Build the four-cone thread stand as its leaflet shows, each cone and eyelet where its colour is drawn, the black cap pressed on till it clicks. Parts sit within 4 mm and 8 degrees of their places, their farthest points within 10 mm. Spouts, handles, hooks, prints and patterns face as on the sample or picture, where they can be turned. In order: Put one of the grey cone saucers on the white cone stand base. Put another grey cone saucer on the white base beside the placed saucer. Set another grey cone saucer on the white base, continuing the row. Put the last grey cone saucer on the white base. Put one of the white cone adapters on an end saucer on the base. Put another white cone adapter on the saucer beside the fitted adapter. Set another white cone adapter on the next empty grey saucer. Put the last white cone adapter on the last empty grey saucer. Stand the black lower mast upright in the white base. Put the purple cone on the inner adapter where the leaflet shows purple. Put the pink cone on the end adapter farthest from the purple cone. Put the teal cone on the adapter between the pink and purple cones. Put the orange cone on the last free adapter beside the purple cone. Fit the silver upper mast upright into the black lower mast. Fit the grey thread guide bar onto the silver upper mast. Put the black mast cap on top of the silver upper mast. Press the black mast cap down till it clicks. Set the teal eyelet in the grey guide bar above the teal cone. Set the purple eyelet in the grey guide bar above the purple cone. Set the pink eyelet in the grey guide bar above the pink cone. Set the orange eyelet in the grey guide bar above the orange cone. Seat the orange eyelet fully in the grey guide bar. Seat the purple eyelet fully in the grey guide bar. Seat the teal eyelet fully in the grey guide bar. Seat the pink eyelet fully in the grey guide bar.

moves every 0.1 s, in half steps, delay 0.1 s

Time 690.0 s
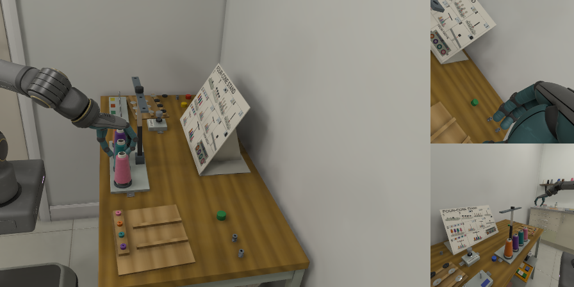C531 R451625440512599505590487541026t513520604i518559606m504559605e357593463

R500612500497496506500
R501614502497496506500e504506482
R501612502497496506500e508508477
R501614502497496506500e510512469
R502612499497496506500e514514463
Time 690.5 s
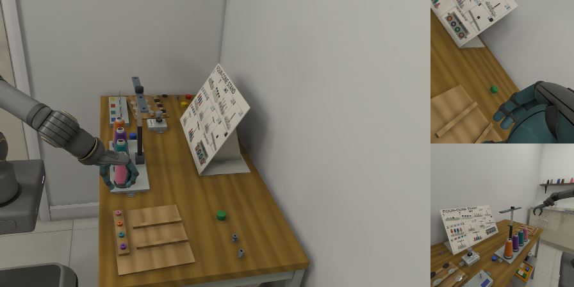C531 R451649440507600504589492544026t513520604i518559606m504559605e357594460

R501614502497496506500
R501612502497496506500
R501608502497496506500
R502592499497496504500
R502568499497496504500
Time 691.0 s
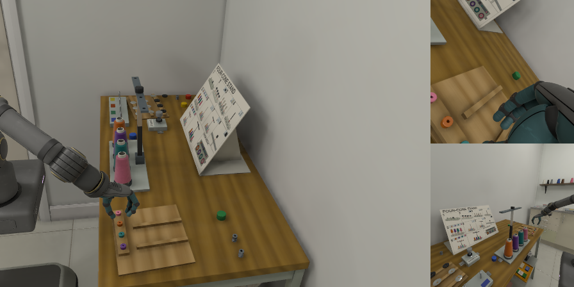C531 R451673440503600502588497547026t513520604i518559606m504559605e360597451

R501542502
R501520502
hold
hold
hold
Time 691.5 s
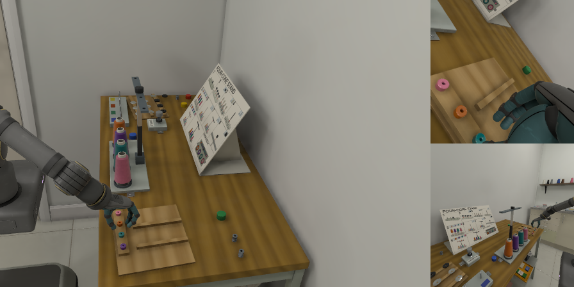C531 R451680440501600501588498548026t513520604i518559606m504559605e362600447

R502506499
R500516500
R500530500e508508493
R500538500
R500534500
R500526500
